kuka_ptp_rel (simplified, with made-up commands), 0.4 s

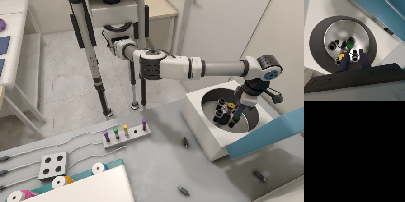R joints -2 108 -94 65 -73 94 22, 751 367 213, 1 0 -100, 72 -70 0, 29. Torso joints 590. Base. Camera 1017 -130 775, -59 24 -77, 35 94 3

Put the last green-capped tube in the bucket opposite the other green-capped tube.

PTP_REL {A1 15.99, A2 1.90, A3 3.74, A4 19.04, A5 1.99, A6 -2.24, A7 3.33}
GRIP(31.5)
